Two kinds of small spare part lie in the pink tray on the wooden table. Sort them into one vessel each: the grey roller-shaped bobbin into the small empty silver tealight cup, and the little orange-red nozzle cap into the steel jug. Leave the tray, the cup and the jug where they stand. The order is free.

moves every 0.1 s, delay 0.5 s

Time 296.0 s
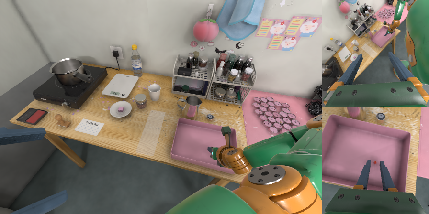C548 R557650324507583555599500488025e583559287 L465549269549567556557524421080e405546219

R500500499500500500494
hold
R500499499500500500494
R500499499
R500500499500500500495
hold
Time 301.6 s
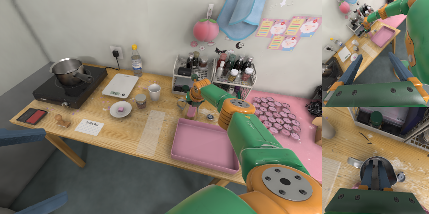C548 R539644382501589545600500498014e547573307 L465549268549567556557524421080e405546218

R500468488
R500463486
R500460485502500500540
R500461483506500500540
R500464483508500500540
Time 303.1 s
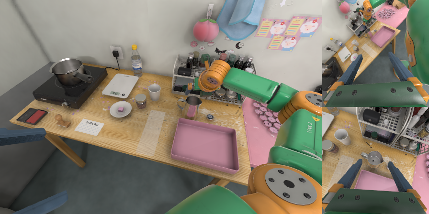C548 R539608369501582557600500498080e574559298 L465549269549567556557524421080e405546219

hold
hold
hold
hold
hold
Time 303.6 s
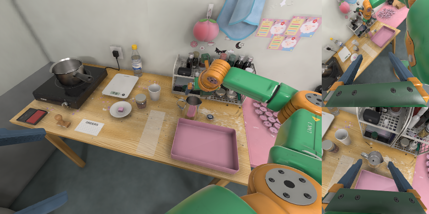C548 R539608369501582557600500498080e574559298 L465549268549567556557524421080e405546219

hold
hold
hold
hold
hold
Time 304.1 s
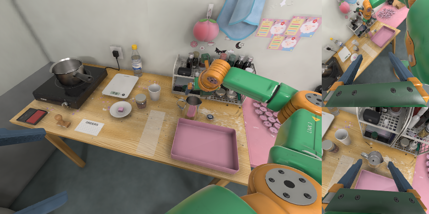C548 R539608369501582557600500498080e574559298 L465549268549567556557524421080e405546219

done
